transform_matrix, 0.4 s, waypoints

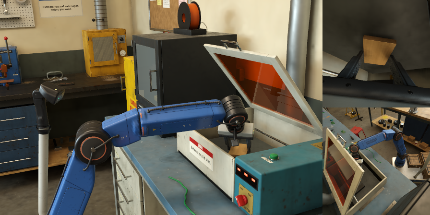R 847 509 78, -4 64 -77, -100 -6 0, 69. Camera 1107 -792 641, -41 87 -28, 91 41 -4
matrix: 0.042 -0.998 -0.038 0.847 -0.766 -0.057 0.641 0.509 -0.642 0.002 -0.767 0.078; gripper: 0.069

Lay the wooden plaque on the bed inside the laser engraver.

matrix: 0.040 -0.999 -0.028 0.846 -0.769 -0.049 0.638 0.509 -0.638 -0.005 -0.770 0.069; gripper: 0.030
